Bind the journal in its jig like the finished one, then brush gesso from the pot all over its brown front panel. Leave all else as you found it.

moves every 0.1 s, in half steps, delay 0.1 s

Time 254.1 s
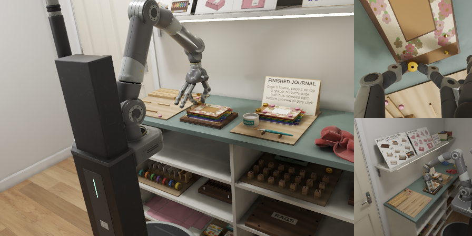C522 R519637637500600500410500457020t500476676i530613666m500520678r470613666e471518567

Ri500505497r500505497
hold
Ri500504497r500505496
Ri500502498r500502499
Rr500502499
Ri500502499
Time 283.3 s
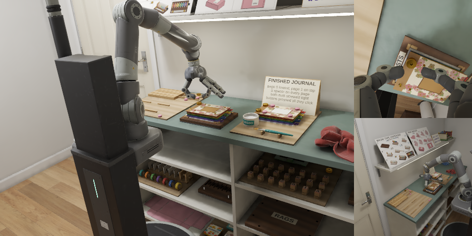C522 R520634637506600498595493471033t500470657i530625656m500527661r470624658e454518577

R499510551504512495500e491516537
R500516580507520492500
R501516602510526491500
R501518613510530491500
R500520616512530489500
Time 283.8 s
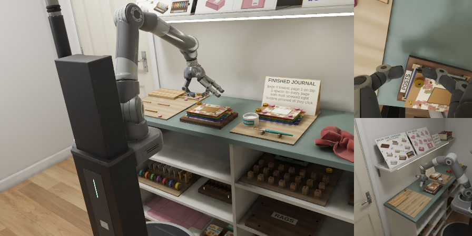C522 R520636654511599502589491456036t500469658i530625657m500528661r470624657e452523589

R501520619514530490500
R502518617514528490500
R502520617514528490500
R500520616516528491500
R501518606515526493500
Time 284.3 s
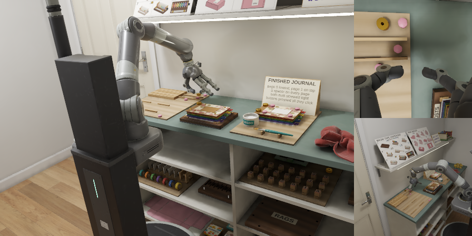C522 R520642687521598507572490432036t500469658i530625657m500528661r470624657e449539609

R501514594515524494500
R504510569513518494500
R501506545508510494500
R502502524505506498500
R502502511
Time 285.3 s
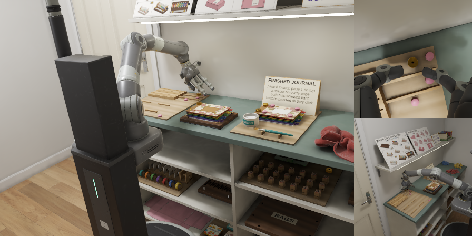C522 R521646711528595513556495418036t500469658i530625657m500528661r470624657e448555622

R514540503
R513542505
R507526505
R504512501
hold
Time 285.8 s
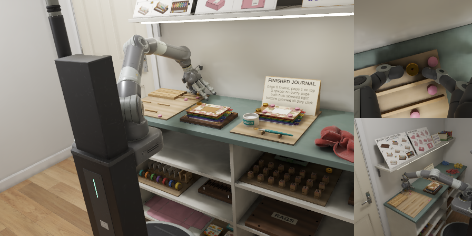C522 R523653712528595513556495418035t500470658i530625657m500528661r470624657e450559625

hold
Rt500504500m500495499
Rt500505500m500494499
hold
Rt500503501m500495500
Rt500502501m500495500
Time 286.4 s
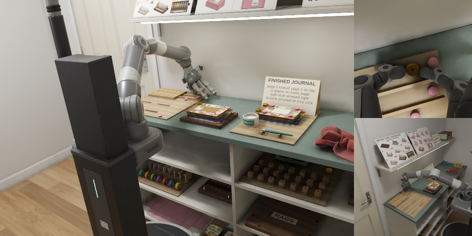C522 R523654712528595514557495418026t500474657i530625657m500523660r470624657e450559625

Rt500502501m500495500
Rt500499500m500499500
Rt500500499i500498502m500497498r500499500
Rt500502499i500493506m500495497r500495504
Rt500503499i500493506m500494497r500493506
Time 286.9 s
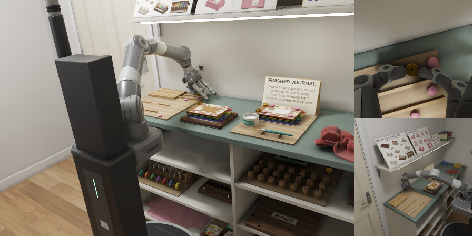C522 R523654712528595513556495418022t500474657i530624658m500520660r470623659e450559625

Rt500504499i500492506m500494498r500492506
Ri500492506r500492506
Rt500504499i500492506r500492506
Ri500492505m500494498r500492505
Rt500504499i500492505r500492505
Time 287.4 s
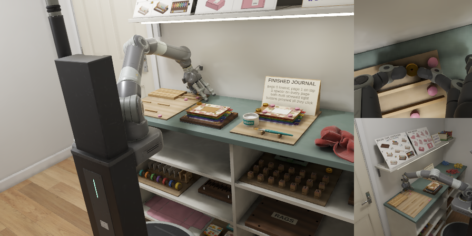C522 R523654712528595513556495418020t500475657i530612667m500519659r470612667e450559625

Ri500505497r500505497
Ri500505497r500505497
Rt500504499i500505497r500505497
Ri500505497r500502499
hold
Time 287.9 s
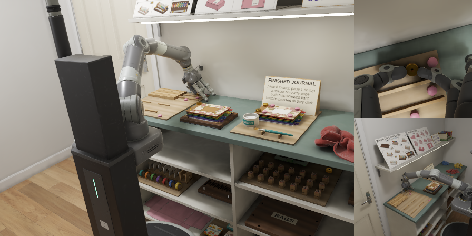C522 R523654712528595513556495418020t500476657i530614666m500519660r470615665e450559625

hold
Ri500502499r500502499
hold
hold
hold
R500494500
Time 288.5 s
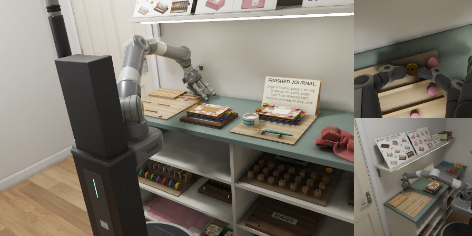C522 R523654712528595513556495418020t500476657i530617663m500519660r470617664e450559625

R500484500
R500472500
R499466497500496500500
R498468489496486499500
R496474480491476497500
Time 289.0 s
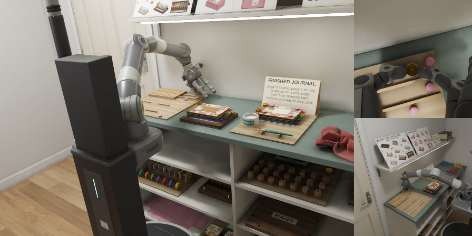C522 R523649712528595514558495418020t500476657i530618663m500519660r470617663e450557623

R494484468484462497500
R493496459478450497500
R492500451476442496500
R491500448476438496500
R491498448475436498500
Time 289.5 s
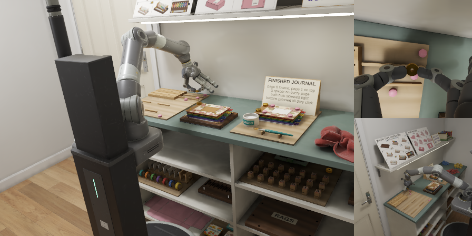C522 R521645702527596510584481450020t500476657i530618663m500519660r470617663e450548617

R492500449475436498500
R491500448475436500500
R489498447477436500500
R491498448477436500500
R492498451476436502500
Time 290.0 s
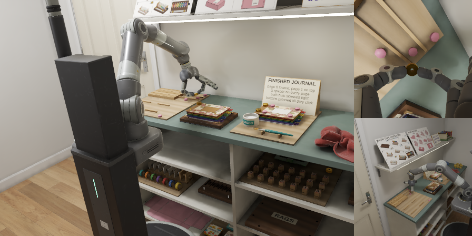C522 R519645688525597504596475514020t500476657i530618663m500519660r470617663e453538608

R491494452476438502500
R492490455478438503500
R492482457478436503500
R493476459477436505500i500504496r500505496
R494470462477436507500
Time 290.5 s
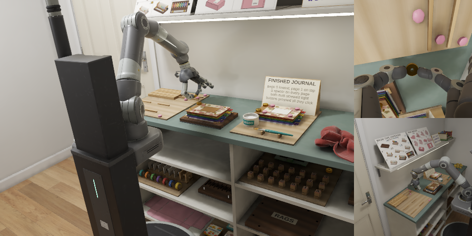C522 R516643674523597498568485572020t500476657i530618663m500519660r470617663e456531599

R495466465477436507500i500504496
R494464468479436505500i500503497r500503497
R494464468480438508500i500501499
R495468466480440508500r500503497
R495474466480440508500
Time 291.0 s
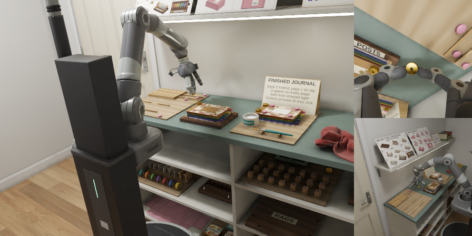C522 R515633664521598492513505599019t500476657i530623658m500518660r470623658e459525590

R493482466480442508500
R492488463482442511500
R493496459482440511500
R494500458482440511500
R490506454481438512500
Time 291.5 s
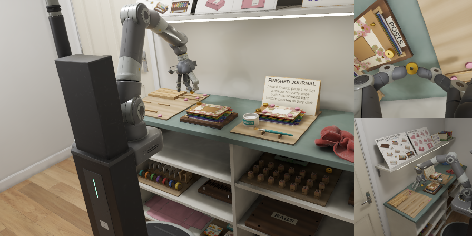C522 R513629654519597486455521587019t500476657i530622658m500518660r470625656e460521583

R492512451480438514500
R492514451482436515500
R492512451482436515500
R492512451482436515500
R491512452483436518500
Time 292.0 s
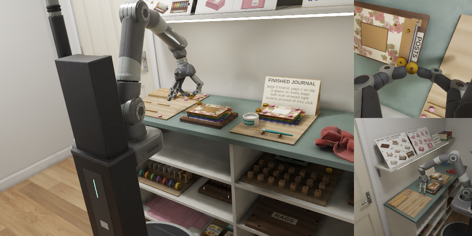C522 R510632640517597480411523540019t500476657i530622658m500518660r470625656e460518576

R492514451483438518500
R490514450483438518500
R490512454483442518500
R493510459486448516500
R495506471489462513500
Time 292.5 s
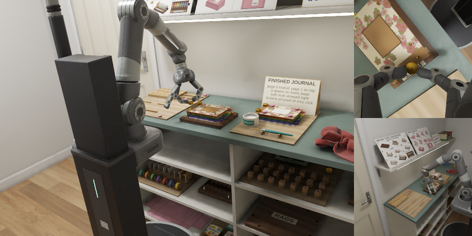C522 R508636627514596474403509479019t500476657i530622658m500518660r470625656e460516570

R496504482493476508500
R498504489496486505500
hold
R501500498500498500500
R500500500
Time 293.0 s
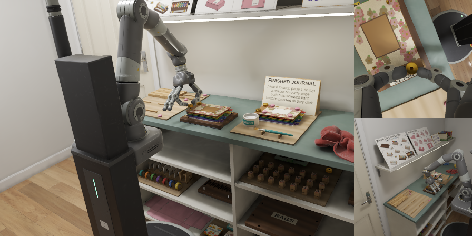C522 R507637621513595472410500457019t500476657i530622658m500518660r470625656e460516568

hold
hold
R496504501
R494508500
R496510499
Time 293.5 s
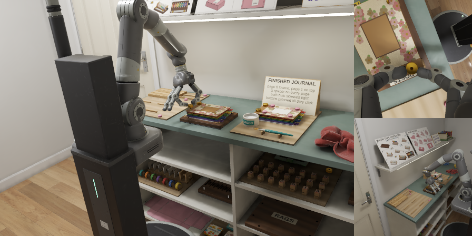C522 R507637621514595472410500456019t500476657i530622658m500518660r470625656e460516568

R500510500
R500512500
R500512500
R501510498i500499501r500498502
R501506498
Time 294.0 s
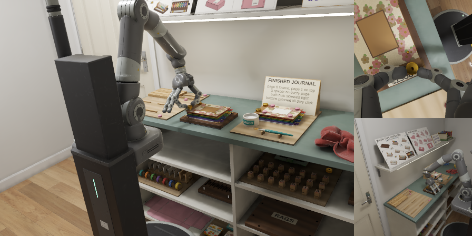C522 R506640622514595472410501456019t500476657i530622658m500518660r470625656e461516569

Rr500499501
Rr500501499
Rt500502499m500496498r500501499
Rt500501500m500499500
Rt500499500m500501500r500499501
Rt500498500m500502500
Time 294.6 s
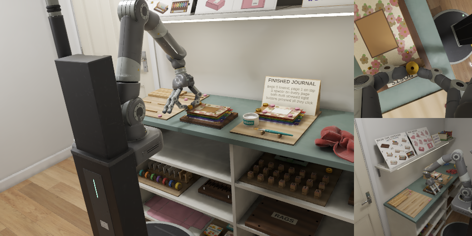C522 R506640622514595472410500456019t500476657i530622659m500518659r470625657e461516569

Rt500496500m500503500
Rt500495500m500504500
Rt500492500i500502499m500510500r500501500
Rt500494500
Ri500502499
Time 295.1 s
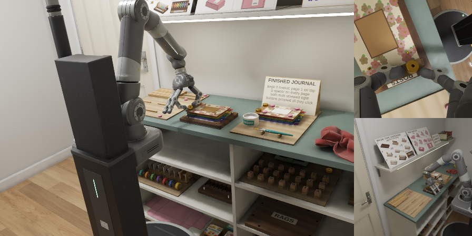C522 R506640621514595472410500457033t500470657i530623658m500526660r470625657e461516569

Rt500499501
R500498500r500501499
R501484498505500504500r500502498
R503470499513500506500i500501499m500501500
R505464498524500510500
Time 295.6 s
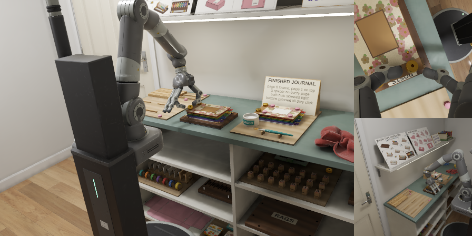C522 R506638621512596475410500457039t500467658i530624658m500530660r470623659e460516568

R506466496533500516500
R504470495531500515500
R503478497523500512500
R502490501513500506500
hold
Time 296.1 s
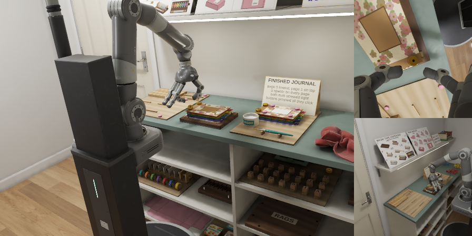C522 R507630621501600499410500457040t500467658i530623658m500531660r470623659e455512554

R500500500502500501500
hold
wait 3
Rt500499502m500501502
Rt500489510m500511510
Rt500468520m500532519
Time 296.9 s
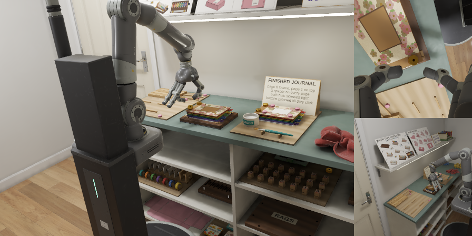C522 R507630621500600500410500457041t500467658i530623658m500531660r470623659e454512554

Rt500455517m500548516
Rt500456508m500541508
Rt500469499m500527499
Rt500483497m500512498
hold
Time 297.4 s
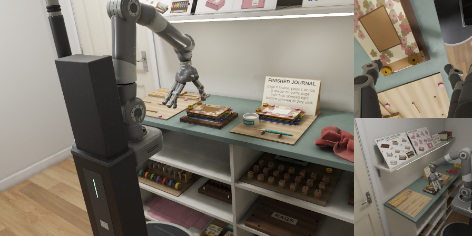C522 R507630621500600500410500457147t500415678i530623658m500585679r470623659e454512554

hold
Rt500505500m500493500r500502498
Rt500511500m500488500
Rt500511500m500489500
Rt500509499m500489499
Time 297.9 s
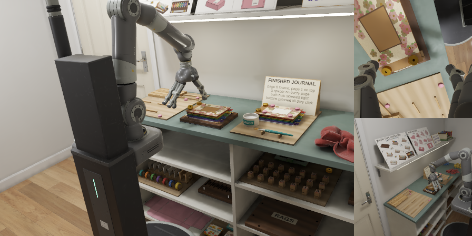C522 R507630621500600500410500457145t500414677i530623658m500582679r470622659e454512554

Rt500507499m500489499
Rt500507500m500489500
Rt500507500m500488500
Rt500507499m500487500
Rt500508499m500488500
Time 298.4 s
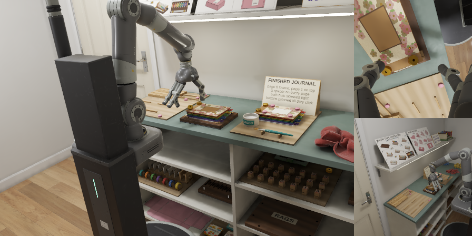C522 R507630621500600500410500457115t500426676i530623658m500565678r470622660e454512554

Rt500508499m500488500
Rt500509500m500488500
Rt500509500m500488500
Rt500510500m500488500
Rt500510500m500488500
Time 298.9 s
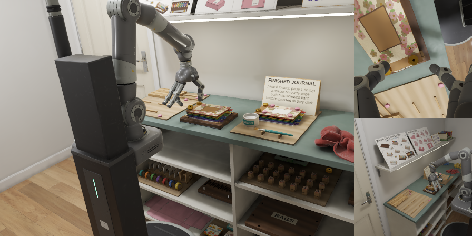C522 R507630621500600500410500457085t500438676i530623658m500546678r470622660e454512554

Rt500510500m500488500
Rt500511500m500489500
Rt500512500m500495500
Rt500512500m500496500
Rt500512500
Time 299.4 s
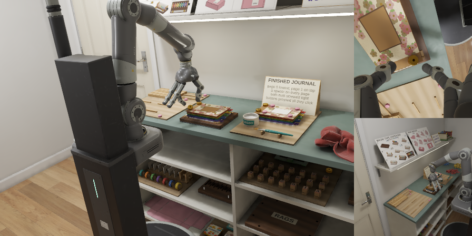C522 R507630621500600500410500457054t500453676i530623658m500530678r470622660e454512554

Rt500512500
Rt500504500
Rt500502500i500500499m500494499r500501499
Rt500505500i500501499m500499500r500503497
Ri500502498m500501500r500503497
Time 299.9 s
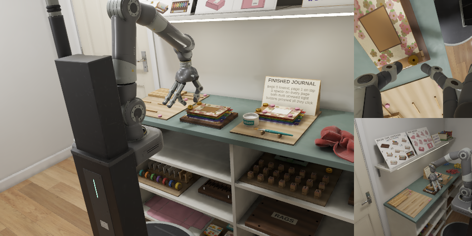C522 R507630621500600500410500457039t500465676i530623659m500527678r470622660e454512554

Rt500505500
Rt500502499i500503497m500497499r500503498
Rt500501500i500504496m500501500r500505496
Rt500501500i500505496r500503497
Rm500502501
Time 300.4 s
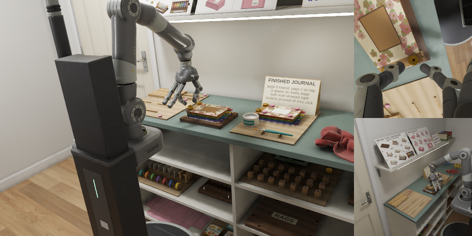C522 R507630621500600500410500457032t500470675i530621660m500525677r470623658e454512554

Ri500503497r500501499
Rr500503497
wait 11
R501502498
R501506498
R500512500
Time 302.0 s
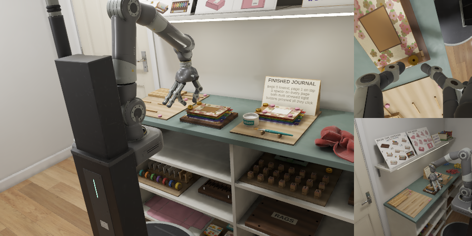C522 R507631621500600500410500456034t500471676i530625657m500528678r470622659e454512554

R500518500
R500522500
R500522500
R498518499
hold
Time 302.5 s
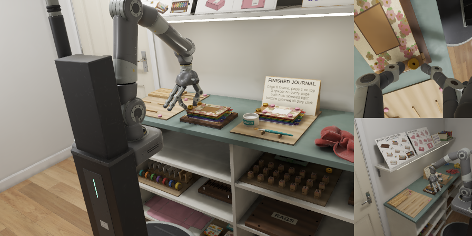C522 R507635621500600500410500457034t500471676i530625657m500528678r470622659e456512556

R500502500
hold
hold
R501500498504508501500
R501500496507516505500
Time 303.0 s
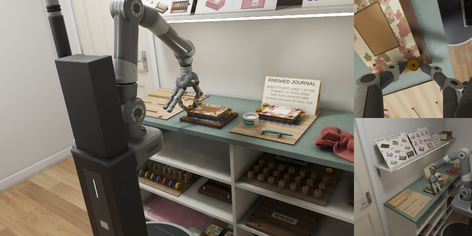C522 R507637621500600501410500457034t500471676i530625657m500528678r470622659e457512556

R502498494513520506500
R502500494515524505500
R502500494517528506500
R502500494516528508500
R503500492514524507500
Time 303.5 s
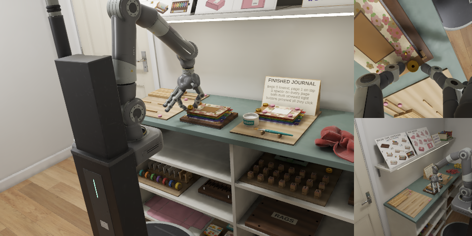C522 R507637620496599514402499479034t500471676i530625657m500528678r470622659e455512552

R500500494513522505500
R499500496511518504500
R499500497507512505500
R501502498505508504500
hold
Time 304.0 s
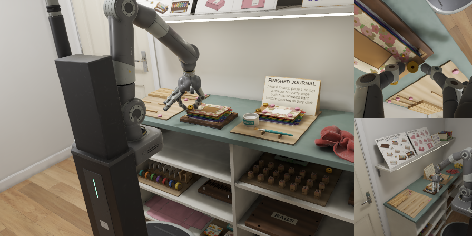C522 R507637619495597525400496496034t500471676i530625657m500528678r470622659e453511549

hold
R500502500500500500500
hold
Rt500499501
Rt500503501m500495500r500502498
Rt500504501
Rt500505500m500494500
